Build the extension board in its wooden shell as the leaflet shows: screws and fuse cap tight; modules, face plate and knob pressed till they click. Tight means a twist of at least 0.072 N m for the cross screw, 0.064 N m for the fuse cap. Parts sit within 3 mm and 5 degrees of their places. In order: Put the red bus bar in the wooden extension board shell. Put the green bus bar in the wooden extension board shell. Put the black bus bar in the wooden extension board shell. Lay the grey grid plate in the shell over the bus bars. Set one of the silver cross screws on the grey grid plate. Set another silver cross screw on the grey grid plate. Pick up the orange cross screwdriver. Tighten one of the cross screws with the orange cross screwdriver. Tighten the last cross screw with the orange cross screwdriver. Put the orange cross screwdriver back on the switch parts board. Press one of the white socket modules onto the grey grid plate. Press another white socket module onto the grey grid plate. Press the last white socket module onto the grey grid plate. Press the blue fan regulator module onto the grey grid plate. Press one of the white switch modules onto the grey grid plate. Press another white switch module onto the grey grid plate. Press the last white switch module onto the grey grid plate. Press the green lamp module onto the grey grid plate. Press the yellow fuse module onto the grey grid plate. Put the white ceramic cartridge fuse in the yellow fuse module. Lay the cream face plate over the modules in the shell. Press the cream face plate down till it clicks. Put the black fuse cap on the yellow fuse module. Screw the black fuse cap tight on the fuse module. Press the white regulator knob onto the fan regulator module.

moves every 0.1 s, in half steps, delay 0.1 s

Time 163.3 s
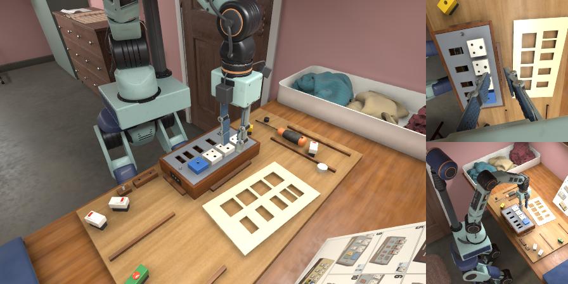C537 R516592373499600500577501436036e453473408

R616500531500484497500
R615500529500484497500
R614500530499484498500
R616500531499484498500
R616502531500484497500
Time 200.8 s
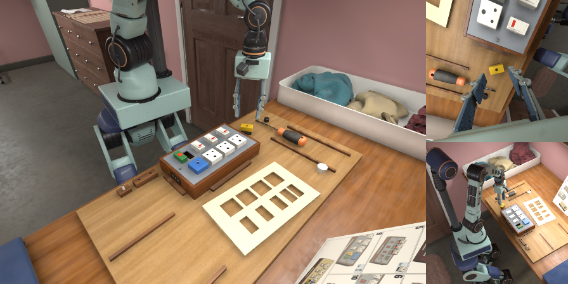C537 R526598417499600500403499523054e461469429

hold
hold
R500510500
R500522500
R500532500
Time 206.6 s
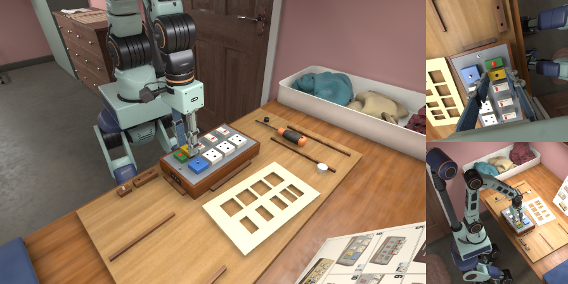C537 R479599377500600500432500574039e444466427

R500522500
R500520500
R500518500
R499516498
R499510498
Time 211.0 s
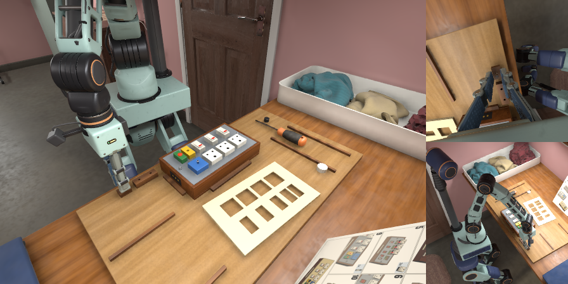C537 R439609353500600500432500574013e442470409

hold
hold
hold
hold
hold
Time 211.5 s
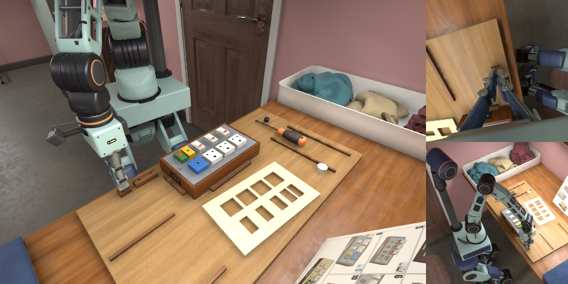C537 R439609353500600500432500574005e442470409

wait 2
R500474500
R504446502
R517422512
R538412523
R569428542
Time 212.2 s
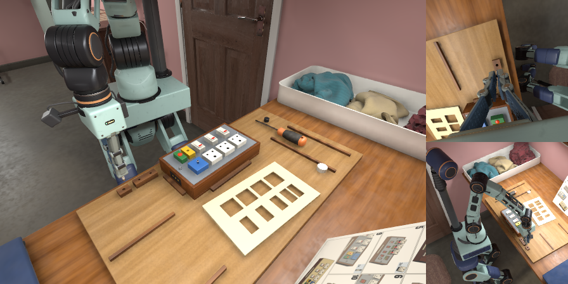C537 R443593356500600500432500574005e438466424

R596460556
R609484563
R612498566
R601506559502500499500
R588512549
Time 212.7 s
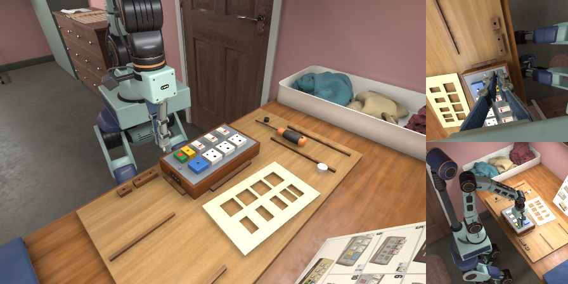C537 R471588372499600499432499574005e437464434

R559518534
R534522519
R514516507
hold
hold
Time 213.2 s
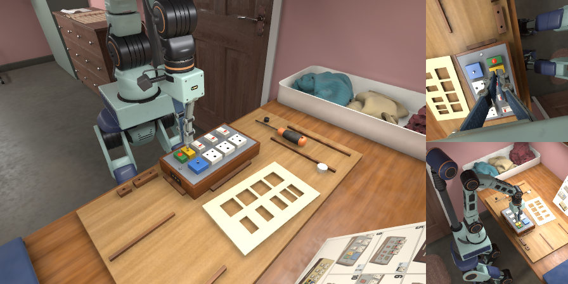C537 R479591377500600500432500574005e440465432

hold
R500502500
R500506500
R501510502
R501512502
R500512500
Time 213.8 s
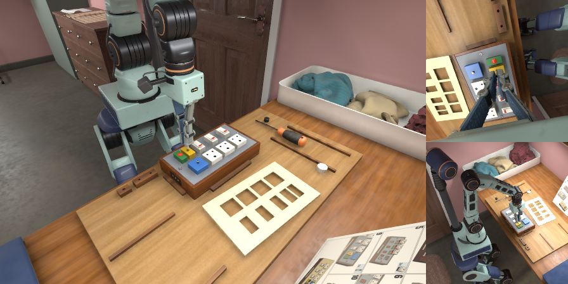C537 R480593377500600500432500574005e441465431

R500510500
R498510501
R498512501
R500512500
R500512500
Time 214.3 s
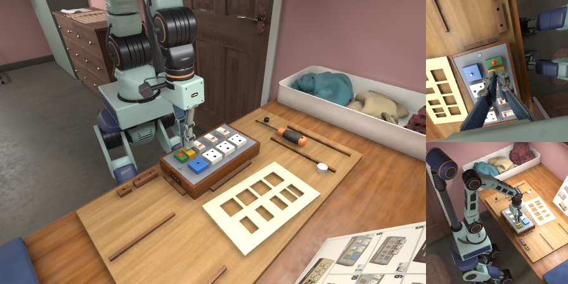C537 R479596377500600500432500574005e442465430

R500510500
R500510500
hold
R500502500
hold
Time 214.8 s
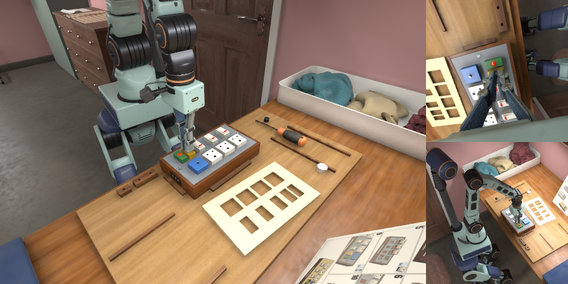C537 R479598377500600500432500574005e444466428

hold
R500500500500500500510
R500500500500500500509
hold
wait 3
R502484499500494500500
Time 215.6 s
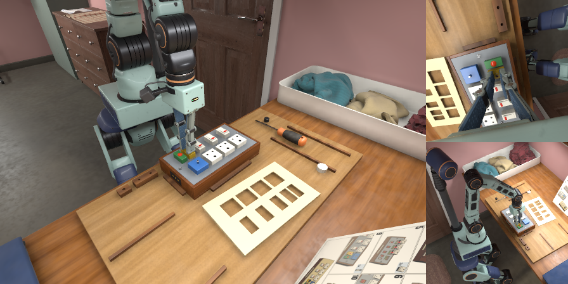C537 R479598377500600500432500574015e444466428

R503468497500484500510
R512470493500462500500
R521482488500440500500
R527490483500426500500
R529494481500422500500
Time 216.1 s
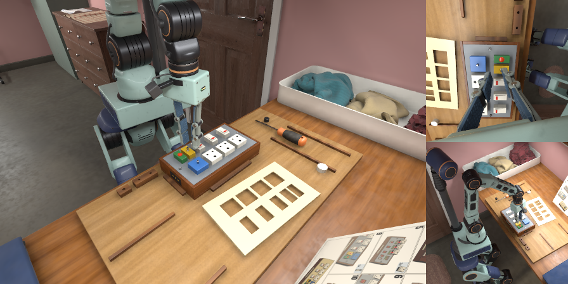C537 R484592374500600500408500539025e443465429

R530496480500422500500
R530498480500422500500
R530498483500420500500
R532498482500420500500
R530500480499420498500
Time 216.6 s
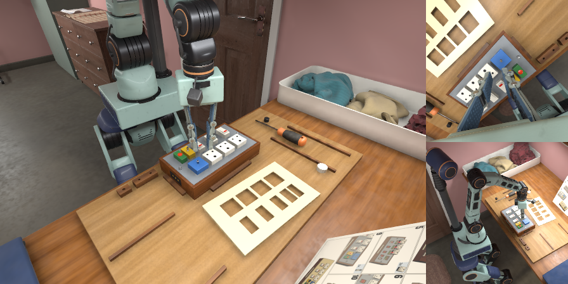C537 R491591370500600500404500471025e447467424

R530500480499422498500
R530500480500422500500
R530500480500422500500
R530500480500420500500e504510471
R530500483499422498500
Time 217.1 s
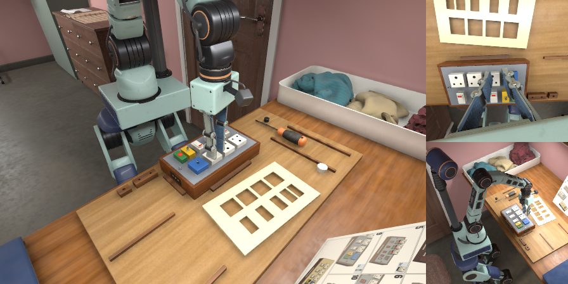C537 R500592364500600500457500410025e451470416

R530500480499422498500
R530500480500420500500
R530500483500422500500
R530500480500422500500
R530500480500420500500
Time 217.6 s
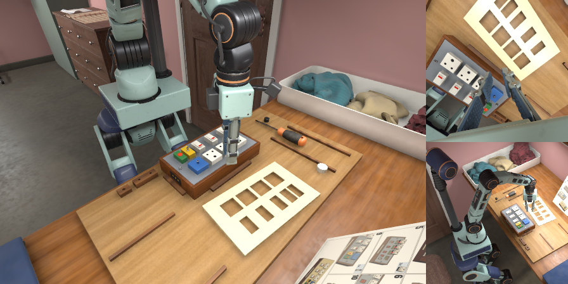C537 R509592358500600501530501405025e454473407

R530502480499420498500
R530504483499422498500
R529508481500420500500
R529512481500422500500
R529514481499420498500
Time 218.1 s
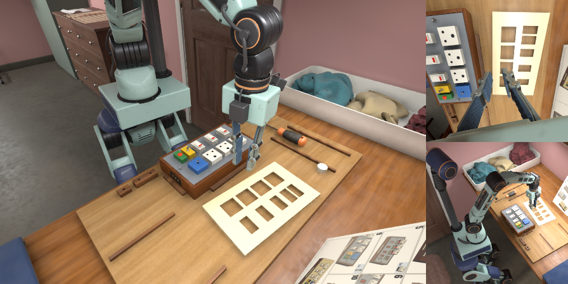C537 R517593353500600501588501452025e456479398

R524518485499422498500
R523524486500422500500
R518528487500422500500
R514530491500422500500
R509528495499428498500
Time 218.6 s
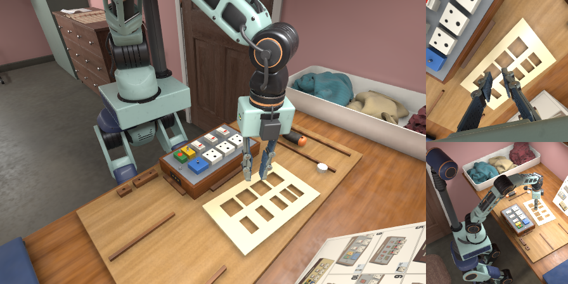C537 R522599350499600501598501518025e457484390

R505528496499440498500
R502522499500456500500
R502512499500472500500
R500504500500486500500
hold
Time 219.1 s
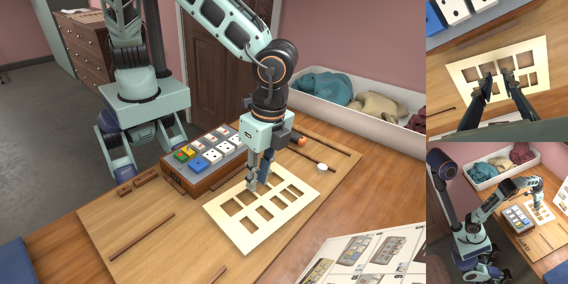C537 R523605349499600500580500559025e457489384

R500500500
hold
R500502500
R501510502
R501520502
R501532502
R500538500
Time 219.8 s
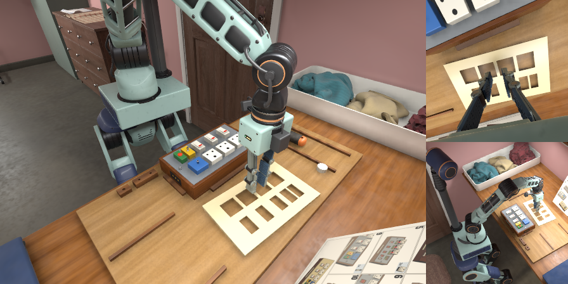C537 R524608349500600500580500559025e458491382

R500530500
R500520500
R500510500
hold
hold
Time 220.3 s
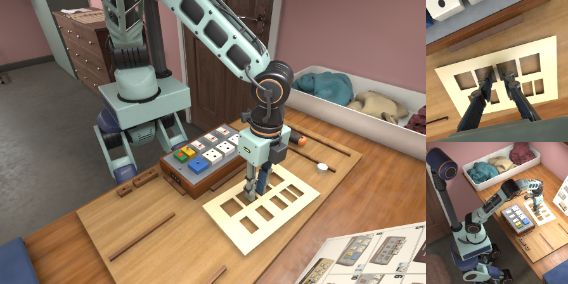C537 R524614349499600501580500559025e459493380

R500500500499500498475
R500500500
hold
hold
hold
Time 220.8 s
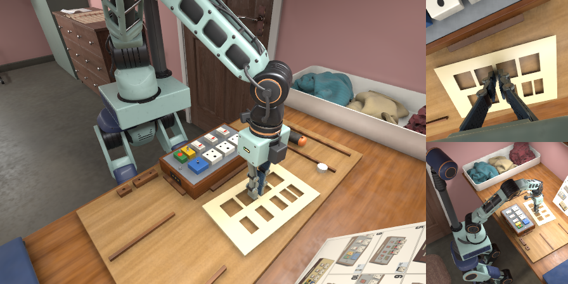C537 R524614349500600500580500559008e459493381

hold
hold
hold
R500476500
R500448500
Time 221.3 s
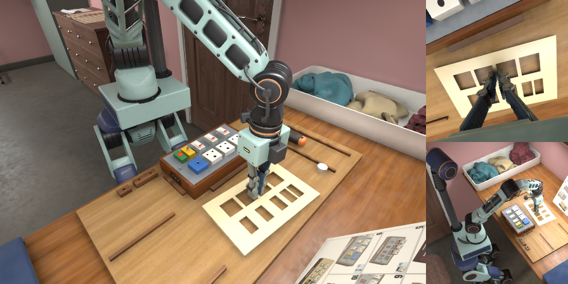C537 R524614349500600500580500559008e459493381

R500416500
R497404503501506502500
R495426509503532500500
R489460515500562500500
R483482520500576500500
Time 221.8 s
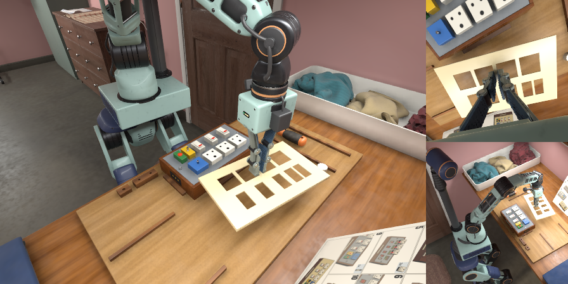C537 R522593351500600500593500538008e454483391

R481490524500578500500
R478494526500578500500
R478496526500578500500
R478496526500578500500
R478498526501576502500
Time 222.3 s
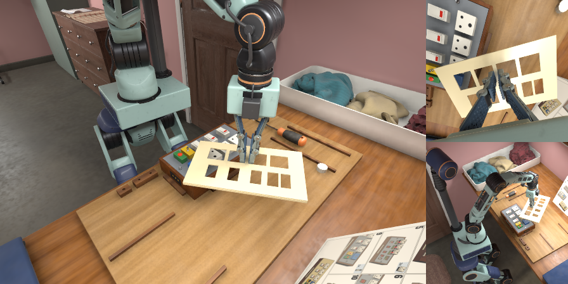C537 R516591358501600500593499464008e453476401

R478498526501576502500
R478500526500578500500
R478500526500580500500
R478498526501578502500
R478500526501578502500
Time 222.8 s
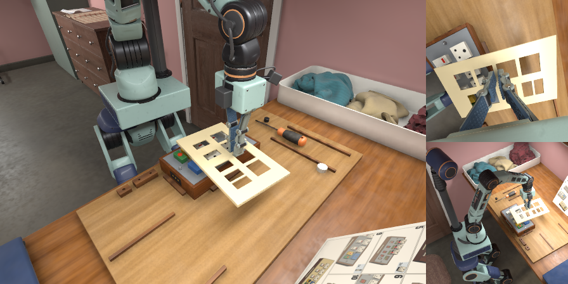C537 R511591365500600500550500413008e452472409

R478500526500578500500
R479500525500578500500
R478502526501578502500
R478504526501578502500
R479504525500576500500
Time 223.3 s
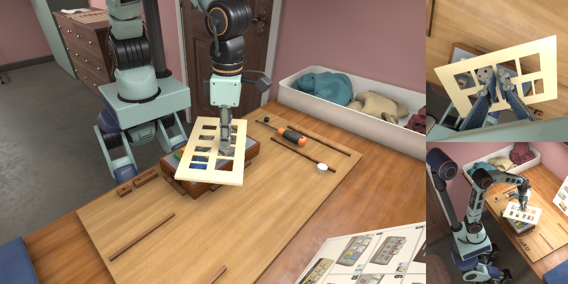C537 R504592373500600500470500405008e450469419

R479506522500570500500
R484506518501558502500
R490508513503544500500
R495508507500528500500
R498504501500514500500
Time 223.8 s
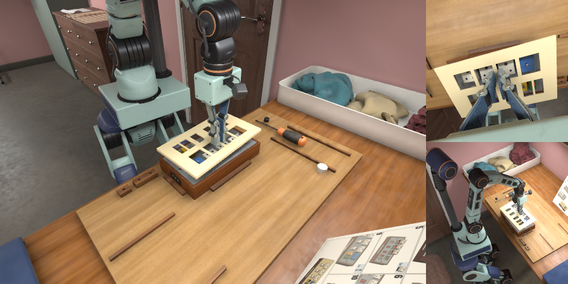C537 R500594377500600501428500431008e449468422

hold
hold
R498508501493500495500
R497516503488500489500
R497518503
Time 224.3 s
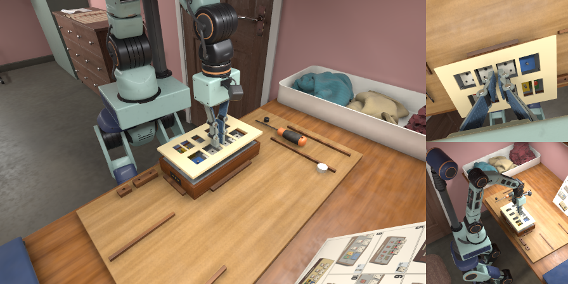C537 R500596377504600496426500432008e448467424

R498516501497500497500
R500512500
R500506500
R500506500
hold
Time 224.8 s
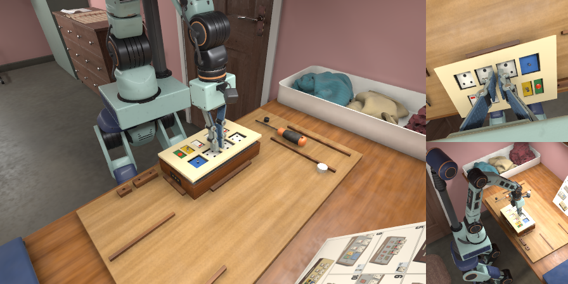C537 R500599377505600495426501432008e449467423

hold
R500500500
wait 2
R500500500500500500510
R500500500500500500509
hold
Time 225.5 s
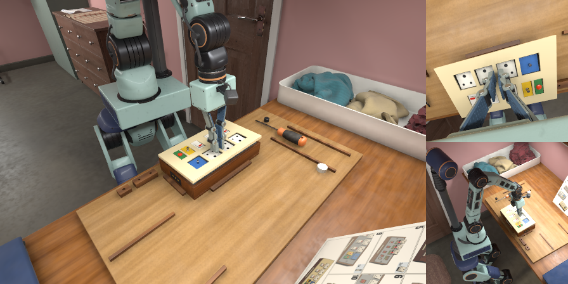C537 R500599377505600495426501432008e449467423

hold
hold
hold
R498498501500488500500
R497494503501472502540
R497496505501454502540
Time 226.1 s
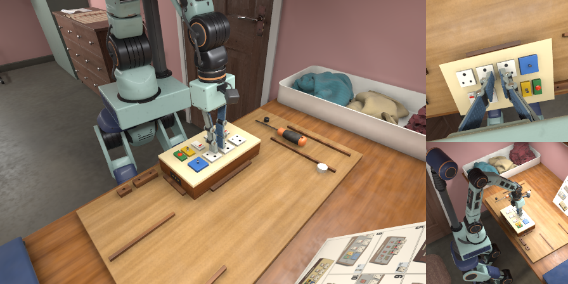C537 R500598378505600496433501425017e448467423

R495498507501438502540
R494500508501428504540
R494500508501424504540
R495500507501424504540
R491502508501424504540
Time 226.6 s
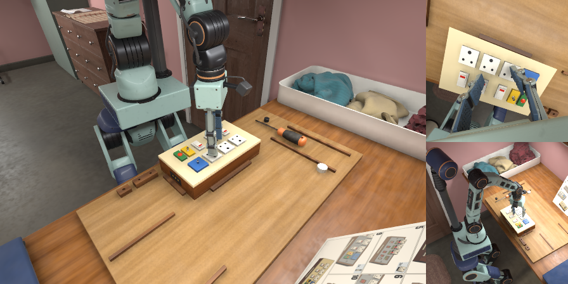C537 R498598379504600500487500401072e447467422

R494500508500422503533
R492500506498424504500
R494502505498432504500
R494502505498442501500
R495502504498458501500
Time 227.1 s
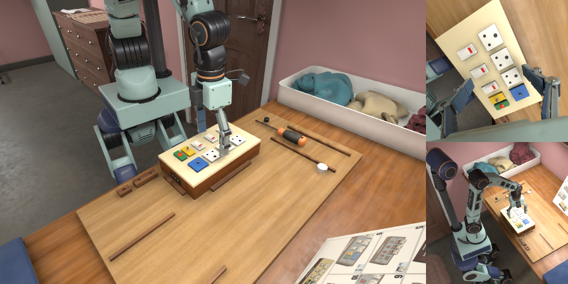C537 R496598381501600501558500418112e446467422

R500502503498474501500
R501502502501486502500
R498500501500496500500
hold
R500500500
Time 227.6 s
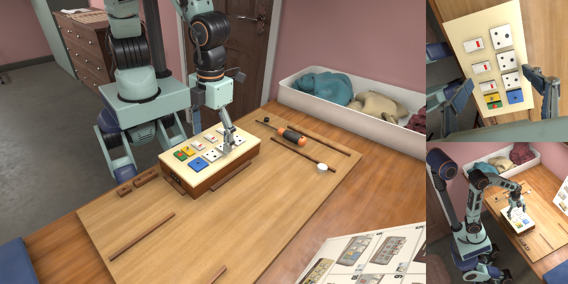C537 R496598382500600500568500427112e446467422

R500504497
R500514500
R500524500
R500524500
R500518500
